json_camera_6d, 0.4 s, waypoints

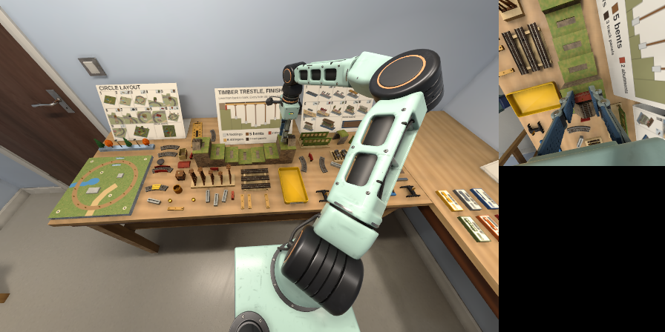R 163 -150 802, 1 62 79, -6 -79 62, 35. Base. Camera 698, 0 -61 -79
{"arm": {"position": [0.163, -0.150, 0.802], "rotation": [-0.998, 0.053, -0.029, -0.060, -0.786, 0.615], "gripper": 0.035}, "base": [0.000, 0.000, 0.000]}

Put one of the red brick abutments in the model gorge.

{"arm": {"position": [0.169, -0.145, 0.807], "rotation": [-0.998, 0.057, -0.033, -0.065, -0.786, 0.615], "gripper": 0.031}, "base": [0.000, 0.001, 0.000]}
